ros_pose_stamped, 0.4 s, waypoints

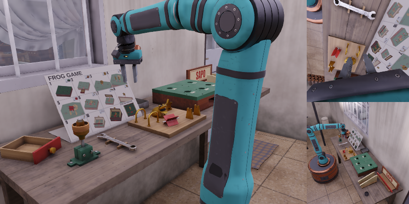R 466 322 1017, 18 -2 -98, 6 100 -1, 34. Base. Camera -584 81 1224, 95 13 -28, 13 -99 -3
pose: {position: {x: 0.4659, y: 0.3222, z: 1.0174}, orientation: {x: 0.030, y: 0.996, z: -0.006, w: 0.089}}
gripper: {position: 0.0340}
base: {forward: 0.0000, left: 0.0000, turn_left: 0.000}

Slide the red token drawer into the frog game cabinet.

pose: {position: {x: 0.3748, y: 0.4546, z: 1.0133}, orientation: {x: 0.049, y: 0.988, z: -0.010, w: 0.148}}
gripper: {position: 0.0316}
base: {forward: 0.0001, left: 0.0000, turn_left: 0.000}
